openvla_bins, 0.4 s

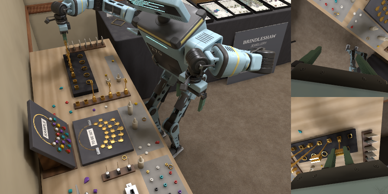R -512 -362 1606, -4 74 67, -36 -64 68, 24. L 187 16 1076, -2 73 68, -67 -52 54, 110. Base. Camera 1033, 2 -73 -68

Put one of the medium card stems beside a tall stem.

125 140 137 130 128 128 0 128 128 128 128 128 128 255 128 128 128
